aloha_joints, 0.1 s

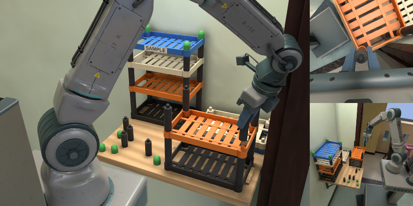R joints 46 27 -10 105 24 62 -133, 358 -327 998, 15 31 -94, 90 -44 0, 22. Torso joints 523. Base. Camera -438 -397 1473, 81 33 -47, 37 -93 -3
[0.808, 0.464, -0.169, 1.827, 0.413, 1.088, -2.313, 0.20, 0.523, 0.000, 0.000, 0.000]

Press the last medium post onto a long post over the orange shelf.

[0.807, 0.465, -0.169, 1.829, 0.413, 1.083, -2.314, 0.00, 0.524, 0.000, 0.000, 0.000]
